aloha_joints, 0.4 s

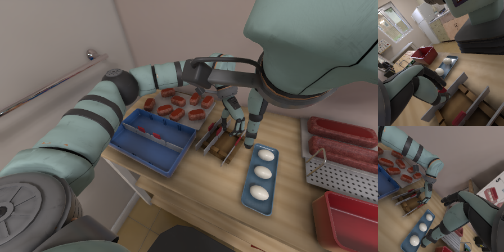R joints 142 44 -83 121 -113 101 -105, 343 22 302, 0 0 -100, 100 0 0, 81, tips 13 -10 103, 18 89 104, 3 90 105. L joints 86 46 -70 80 -84 97 88, 474 77 105, -17 7 -98, 40 92 0, 16, tips 12 -25 104, 18 -54 105, 4 -54 105. Torso joints 237. Base. Head 26 41. Camera 138 37 491, 58 33 -74, 43 -90 -6
[1.495, 0.796, -1.219, 1.389, -1.464, 1.688, 1.540, 0.20, 0.012, -0.025, 0.104, 0.018, -0.054, 0.105, 0.004, -0.054, 0.105, 2.473, 0.775, -1.448, 2.110, -1.964, 1.756, -1.824, 1.00, 0.013, -0.010, 0.103, 0.018, 0.089, 0.104, 0.003, 0.090, 0.105, 0.237, 0.000, 0.000, 0.000, 0.452, 0.715]

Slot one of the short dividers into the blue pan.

[1.464, 0.707, -1.194, 1.354, -1.492, 1.520, 1.788, 0.20, 0.012, -0.025, 0.104, 0.018, -0.054, 0.106, 0.004, -0.054, 0.105, 2.473, 0.775, -1.448, 2.110, -1.964, 1.756, -1.824, 1.00, 0.013, -0.010, 0.103, 0.018, 0.089, 0.104, 0.003, 0.090, 0.105, 0.237, 0.000, 0.000, 0.000, 0.452, 0.715]
